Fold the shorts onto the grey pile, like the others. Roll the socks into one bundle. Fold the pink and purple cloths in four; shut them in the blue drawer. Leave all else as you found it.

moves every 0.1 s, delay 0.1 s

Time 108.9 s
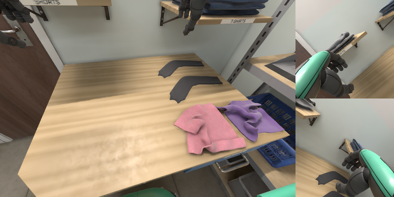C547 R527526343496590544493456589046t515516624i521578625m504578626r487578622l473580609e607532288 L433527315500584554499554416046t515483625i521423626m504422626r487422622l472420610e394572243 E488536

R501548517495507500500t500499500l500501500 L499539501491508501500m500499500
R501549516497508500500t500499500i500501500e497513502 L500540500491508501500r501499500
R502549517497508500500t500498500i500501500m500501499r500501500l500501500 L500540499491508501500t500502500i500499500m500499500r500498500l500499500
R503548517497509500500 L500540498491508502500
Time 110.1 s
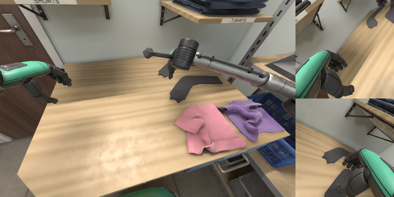C548 R530573359506595531517469593051t515514624i521579625m504580625r487580622l473582610e602546290 L433566313507597525474526407051t515486625i521420626m504420626r487420622l472418610e396584225 E488536

hold
L500499500
hold
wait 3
R501503506499501500500
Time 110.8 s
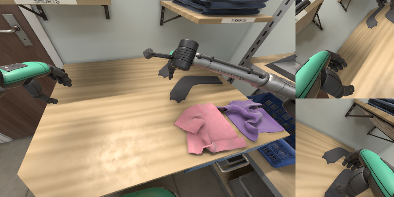C548 R530573359506595531517468593051t515514624i521579625m504580625r487580622l473582610e602546290 L433566313507597525474526407051t515486625i521420626m504420626r487420622l472418610e396584225 E488536

R501508514498502501500
R500515527497503501500
R499520536496504501500
R500523541495505501500
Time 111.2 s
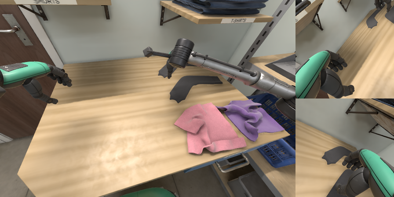C548 R530578369506596527521473594051t515514624i521579625m504580625r487580622l473582610e598548294 L433566313507597525474526407051t515486625i521420626m504420626r487420622l472418610e396584225 E488536

R500523541495505502500
R501522540496505502500e476503513
R501521538496505502500
R501518536496505501500
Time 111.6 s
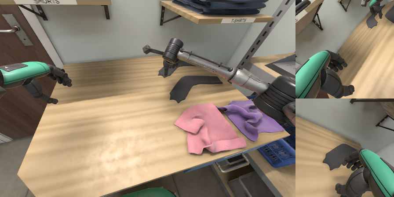C548 R530587383506598520528479594051t515514624i521579625m504580625r487580622l473582610e590550298 L433566313507597525474526407051t515486625i521420626m504420626r487420622l472418610e396584225 E488536

R501517534495504501500
R501515533496502502500
R502514533496502502500m500499500
R502513530496502502500
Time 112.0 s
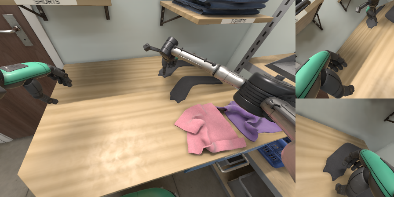C547 R530595398504599511533488594051t515514624i521579625m504580625r487580622l473582610e575551303 L433566313507597525474526407051t515486625i521420626m504420626r487420622l472418610e396584224 E488536

R502512525496502502500
R501513516496501502500
R501513508
R500512502
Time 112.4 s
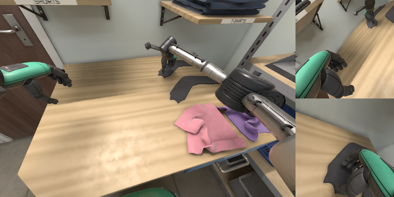C547 R531600405502600505535495594050t515514624i521579625m504579625r487580622l473582610e566550305 L433566313507597525474526407051t515486625i521420626m504420626r487420622l472418610e396584224 E488536

R501512500500500500500
R500509500
R500506500
hold
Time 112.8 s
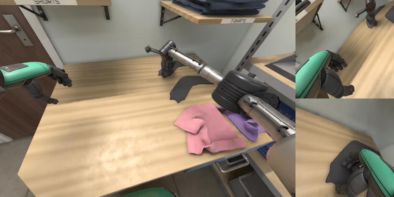C547 R531604405502600505535495594050t515514624i521579625m504579625r487580622l473582610e564552305 L433566313507597525474526407051t515486625i521420626m504420626r487420622l472418610e396584225 E488536

R500501500
hold
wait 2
R500502499
R501504499
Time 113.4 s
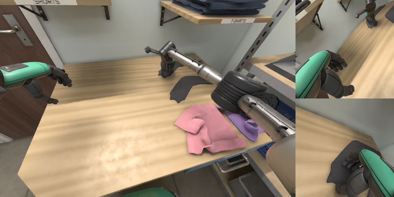C547 R530605406502600505535495594050t515514624i521579625m504579625r487580622l473582610e563552305 L433566313507597525474526407051t515486625i521420626m504420626r487420622l472418610e396584224 E488536

hold
hold
hold
R500504500t500501501
R500506500
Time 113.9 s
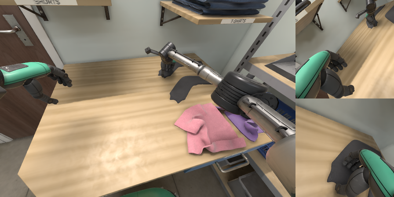C547 R531605405502600505535495594051t515514624i521579625m504579625r487580622l473582610e563552305 L433566313507597525474526407051t515486625i521420626m504420626r487420622l472418610e396584225 E488536

hold
hold
hold
Rt500503500i500497500m500497500r500497500l500499500
R501505501t501508499i500496500r500494500l500494500
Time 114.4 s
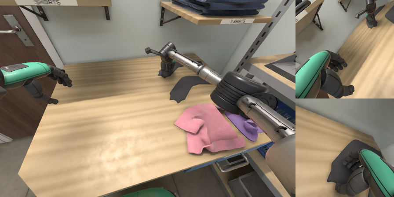C547 R530605406501600504535495594050t515515625i521579625m504579625r487580622l473582610e563552306 L433566313507597525474526407051t515486625i521420626m504420626r487420622l472418610e396584225 E488536

R501504501t501520496i499490499m500495499
Rt503533491i499484497m500492498r500495500l500494500
Rt503533490i499483496m500490498r500495500l500495500
R500501500t502519494i500487497m500491499r500493500l500494500
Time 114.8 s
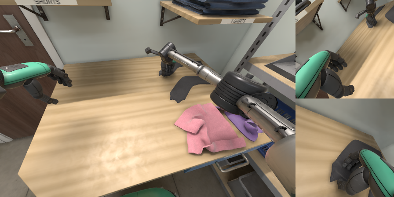C547 R531606406502600504535495594024t516533621i520569624m504573624r487574622l473576610e563552305 L433566313507597525474526407051t515486625i521420626m504420626r487420622l472418610e396584225 E488536

Rt500503500i500494499m500494500r500492500l500492500
Rt499493504i500498501r500493500l500492500
Rt499491505i500500501m500498501r500494500l500494500
Rt499491504m500500501r500497500
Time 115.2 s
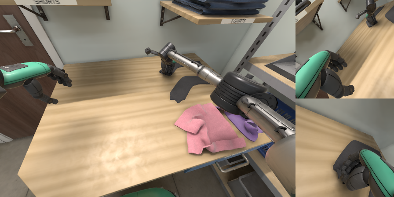C547 R531606406502600505535495594002t517545619i520560623m504564623r487564622l472566610e563553305 L433566313507597525474526407051t515486625i521420626m504420626r487420622l472418610e396584225 E488536

Rt499490503i501504501m500502501r500501500l500502500
Rt499487503i501507502m500504501r500505500l500505500
Rt499486503i500507502m500504501r500506500l500506500
Rt499487503i500506501m500504501
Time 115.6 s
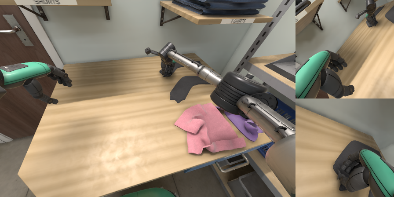C547 R531606406502600505535495594015t515535622i521565625m504566624r487566622l472568610e563552305 L433566313507597525474526407051t515486625i521420626m504420626r487420622l472418610e396584225 E488536

Rt500488503
Rt500497501i500499500m500500501r500496500l500496500
Rt500504500i500495500m500498500r500494500l500494500
Rt501510498i500492499m500497499
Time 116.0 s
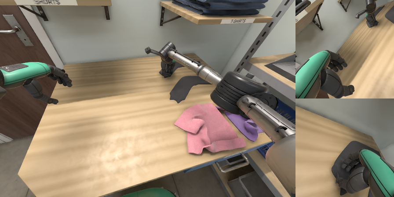C547 R531605406502600505535495594024t515529624i521568625m504569625r487568622l472570610e563552305 L433566313507597525474526407051t515486625i521420626m504420626r487420622l472418610e396584225 E488536

Rt501513497i500492498m500496499
Rt502512497i500493498m500496499r500498499l500498500
Rt501511496i500494498m500496499r500498500l500498500
Rt501507498m500497499r500497500l500497500
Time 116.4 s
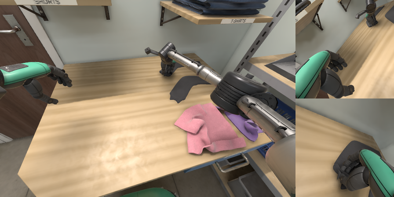C547 R531606406502600505535495594005t516541621i521560624m504564624r487562622l472564610e563553305 L433566313507597525474526407051t515486625i521420626m504420626r487420622l472418610e396584225 E488536

Rt502512495i499492498m500495499
Rt502512495i499491497r500498500
Rt502518491i499487495m500494498r500498500l500498500
Rt503520490i499486495m501494498r500498500
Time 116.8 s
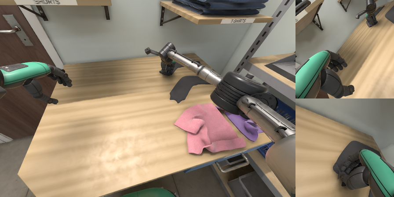C547 R531606406502600505535495594000t516545620i521559624m504559623r487559622l472561610e563553305 L433566313507597525474526407051t515486625i521420626m504420626r487420622l472418610e396584225 E488536

Ri500485495l500498500
Rt503520490r500498500
Rt503521489i500484494m500494498l501498500
Ri498483494r500498500
Rt502522489m500493498l500498500
Rr500498500
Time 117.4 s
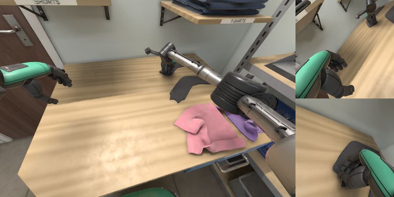C547 R531606406502600505535494594000t516545621i521559625m504558624r487556622l473558610e563553305 L433566313507597525474526407051t515486625i521420626m504420626r487420622l472418610e396584225 E488536

Ri500482493m500493498l500498500
Rt503523488r500498500
Rm500493497
Rt503523488i497482493l500499500
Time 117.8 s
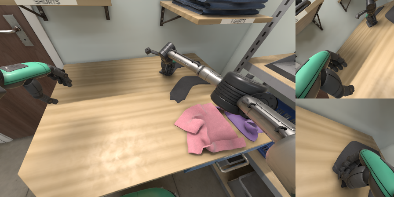C547 R531606406502600505535494594000t516546621i523558625m504557624r487554622l472556610e563553305 L433566313507597525474526407051t515486625i521420626m504420626r487420622l472418610e396584225 E488536

Rm501493497
R500500499t503523488r500499500
R500497499i500481492l500499500 L499500500
R498491498 L498500500
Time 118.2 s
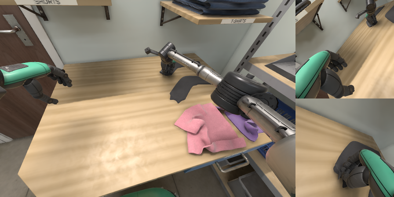C547 R531606405502600505535495594000t515547621i520559626m504557624r487553622l472555610e563552305 L433566313507597525474526407051t515486625i521420626m504420626r487420622l472418610e396584225 E488536

R495484496501500499500i499480492m500492497 L496499499
R492484494502500499500t503523488e507493501 L494499499
R490488492r500499500 L492500498
R485493489501500500500m501491496l500499500 L491500498
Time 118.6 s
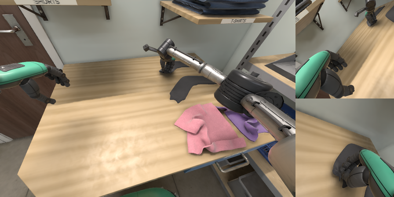C547 R528600404503600507535493594000t515548621i521557626m503557625r487552622l472554610e565551305 L431566313507597525474526407051t515486625i521420626m504420626r487420622l472418610e396584224 E488536

R479495486501499500500i499481492 L490499498
R473498482 L489498498
R469498479500499500500r500499500 L487497498
R465499476501499499500l500499500 L486496498
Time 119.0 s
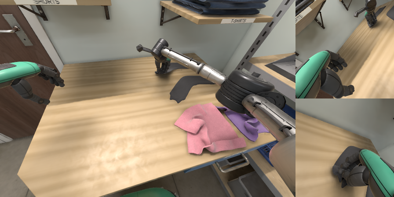C547 R518599396503600508534491594000t516552620i525551624m504558625r487551622l472553610e566552305 L427565312507597525474526407051t515486625i521420626m504420626r487420622l472418610e395583221 E488536

R464499475501499499500i495488494 L485496498
R465500473 L485497497
R468499473500499500500e493501500 L484497497
R472499472501497500500e497501500 L485497497
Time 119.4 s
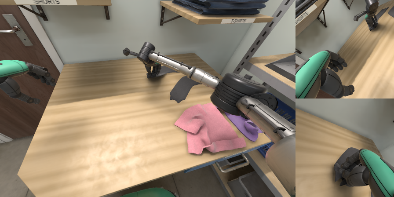C547 R504598386503599510533490594000t515552620i523552624m503558625r487551622l472552610e562553305 L420564311507597525474526407051t515486625i521420626m504420626r487420622l472418610e394583220 E488536

R477499472501497500500e500502499 L485497497
R481501470500497500500e503504499 L485497497
R484501468500496499500 L484496498
R486501466500496499500 L483496498
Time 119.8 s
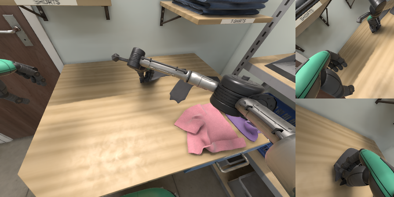C547 R496598375503599511529488595000t515552619i523552624m503558625r487551622l472552610e563554305 L415563310507597525474526407051t515486625i521420626m504420626r487420622l472418610e394582218 E488536

R486499464501496500500 L483496497
R486500463500496500500 L484497496
R487500463500496500500 L483497497
R486501464500496499500 L483498497
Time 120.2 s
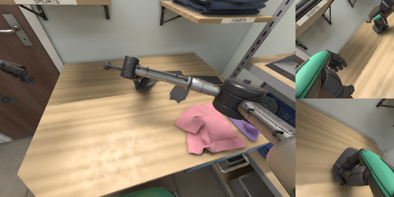C548 R491598361503599513523487596000t515552619i523552624m503558625r487551622l472552610e565556304 L408561309507597525474526407051t515486625i521420626m504420626r487420622l472418610e393581217 E488536

R485500465501496499500e497502499 L483499497
R483500466e492501500 L483499497e501501499
R482499468 L482499497
R479501469499501500500m501490495 L482500497500501500500
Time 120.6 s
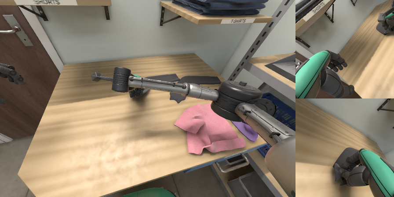C547 R485598347503599514519485597000t515553619i523552624m503558625r487551622l472552610e564558303 L401561308507597525474526407051t515486625i521420626m504420626r487420622l472418610e392581217 E488536

R477501470499502500500 L481500497500502500500
R476502470500502500500 L481500497500502500500
R475501471500502500500 L481500497500502500500
R474501472500502500500e471503497 L482500497
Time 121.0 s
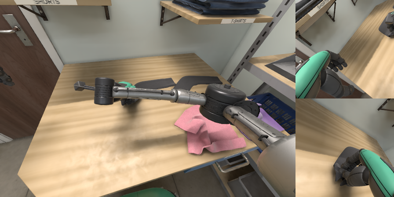C547 R476599335503599514521486597000t514553619i523552624m503558625r487551622l472552610e556561303 L394561306508597525472526408051t515486625i521420626m504420626r487420622l472418610e392581216 E488536

R474502473499503500500e469502496 L483499497500502500500
R473502474 L484500498
R473502475499502500500 L485500498500501500500
R472503476499502500500e468501492 L487500498500501501500
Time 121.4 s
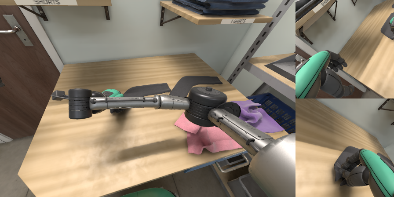C547 R465600324504599513524486596000t514553619i523552624m503558625r487551622l472552610e544562301 L387561306509597524470526408051t515486625i521420626m504420626r487420622l472418610e391579216 E488536

R471503477499502500500e468494493 L488500498
R471503478500502500500e467490493 L488501498500501500500
R470502479499502501500e468490491 L489502498
R469503479499502501500e467488490 L490503498500501500500
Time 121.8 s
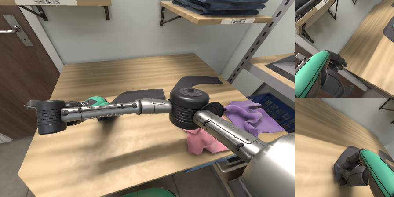C547 R454601315504599512527487595000t514553619i523552624m503558625r487551622l472552610e531561298 L382562305509597524468526409051t515486625i521420626m504420626r487420622l472418610e390578216 E488536

R469504480499502501500e467488487 L490503498
R469504481499502500500e468492484 L491503498500501500500
R470503483499502501500 L492502499
R477503487 L495503499500501500500
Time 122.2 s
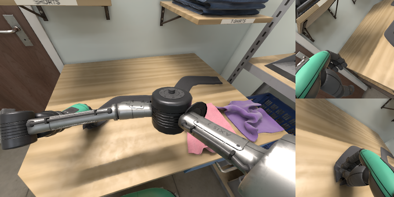C547 R440603306504599510531489595000t514553619i523552624m503558625r487551622l472552610e514556290 L378563304509597524467526409051t515486625i521420626m504420626r487420622l472418610e390578215 E488536

R485502491 L497501500
R493501496500500500500
L500499500
hold
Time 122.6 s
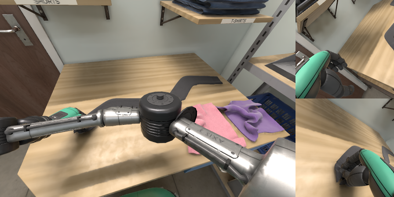C547 R436604303504599510531489594000t514553619i523552624m503558625r487551622l472552610e510557287 L377563304509597524466526409051t515486625i521420626m504420626r487420622l472418610e389578215 E488536

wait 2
Rt504515491i497487494m502491496r500501500l500501500
Rt502503498i498495497m502496498r500505500l500505500
Rt501486503i500505500m501502499r500510500l500506500
Rt501479505i500508501m501504500r500510500l500509500
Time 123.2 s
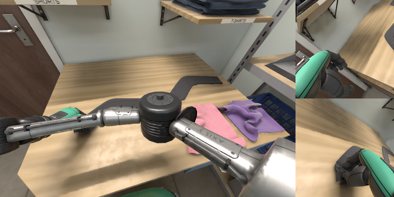C547 R436604303504599510531489594000t514552619i522554625m503559626r487554622l472555610e510556287 L377563304509597524466526409051t515486625i521420626m504420626r487420622l472418610e389578215 E488536

Rt501477506r500507500l500506500
Rt501486503i499505501l500506500
Rt500496501
Rt500501500
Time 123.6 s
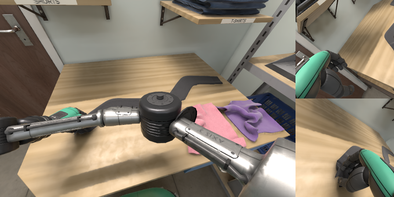C547 R436604303504599510531489594017t515530624i521561625m504562626r487562622l472563610e510557287 L377563304509597524466526409051t515486625i521420626m504420626r487420622l472418610e389578215 E488536

R500499500t500498500i500505500m500504500r500504500l500505500
R500498500t500494500i500507500m500507500r500507500l500507500
R500496499t500497500i500504500m500503500r500504500l500504500
R500494499t500493500i500507500m500506500r500507500l500506500
R500492500t500497500i500503500m500502500r500503500l500503500
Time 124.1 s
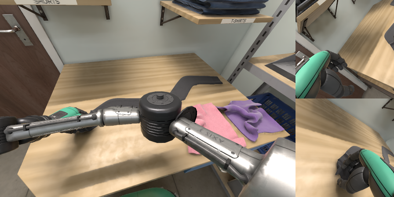C548 R436603303504599510531489594026t515526625i521567625m504568626r487568622l472570610e510556287 L377563304509597524466526409051t515486625i521420626m504420626r487420622l472418610e389578215 E488536

R500490500t500492500i500508500m500508500r500508500l500507500e499491502
R500491500l501506500e499490503
R500494500
hold
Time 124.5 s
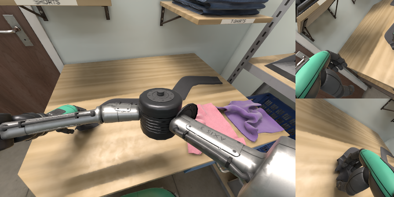C547 R435600304504599510531489594040t515520625i521574625m504575626r487575622l472577610e510554288 L377564304509597524466526409051t515486625i521420626m504420626r487420622l472418610e390578215 E488536

hold
hold
hold
R504493503501499500500e504492506 L501501500
R509486506502497500500e509484512 L502503500
